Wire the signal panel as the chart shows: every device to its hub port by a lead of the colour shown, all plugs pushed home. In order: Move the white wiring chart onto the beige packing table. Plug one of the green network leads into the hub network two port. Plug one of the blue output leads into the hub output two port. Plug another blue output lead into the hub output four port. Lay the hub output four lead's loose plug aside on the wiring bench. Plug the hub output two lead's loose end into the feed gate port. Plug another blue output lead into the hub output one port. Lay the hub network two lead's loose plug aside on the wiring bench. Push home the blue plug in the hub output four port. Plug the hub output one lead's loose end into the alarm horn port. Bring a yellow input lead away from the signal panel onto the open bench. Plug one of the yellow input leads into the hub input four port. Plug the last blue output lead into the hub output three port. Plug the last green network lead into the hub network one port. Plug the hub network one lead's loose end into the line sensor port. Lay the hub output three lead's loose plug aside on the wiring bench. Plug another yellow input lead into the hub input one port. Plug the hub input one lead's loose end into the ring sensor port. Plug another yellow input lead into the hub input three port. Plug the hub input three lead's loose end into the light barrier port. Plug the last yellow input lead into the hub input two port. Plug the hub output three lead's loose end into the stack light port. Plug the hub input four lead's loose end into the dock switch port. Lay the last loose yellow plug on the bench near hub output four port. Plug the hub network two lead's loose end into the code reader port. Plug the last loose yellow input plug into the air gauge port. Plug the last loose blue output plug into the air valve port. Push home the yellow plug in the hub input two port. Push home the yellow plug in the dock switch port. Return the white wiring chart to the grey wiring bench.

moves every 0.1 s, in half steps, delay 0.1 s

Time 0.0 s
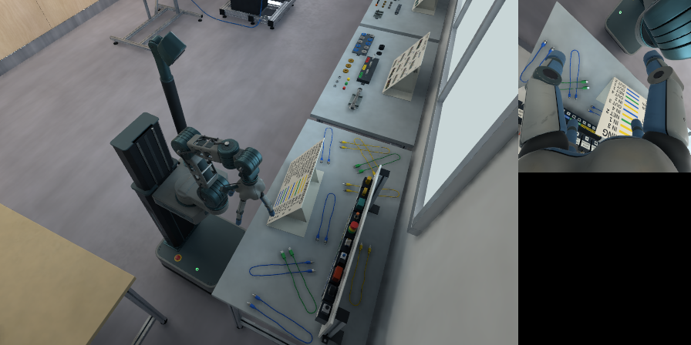C554 R487760404500600500548500588161t500407658i593500658m500593658r407500658e428715441

hold
R500494500
R500484500e500484500
R500476500e500472500
R500478500e498474501
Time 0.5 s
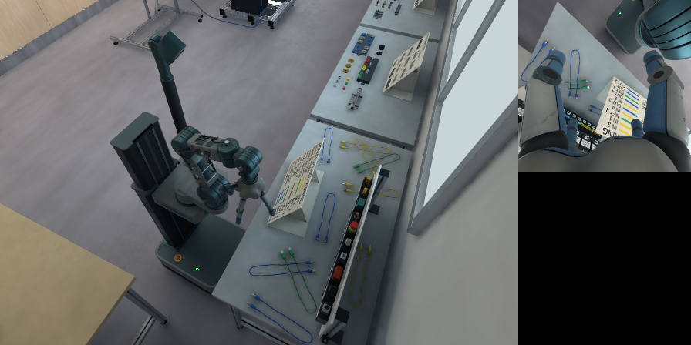C554 R487758404500600500548500588161t500407658i593500658m500593658r407500658e429714441

R500490500
hold
hold
hold
E498500
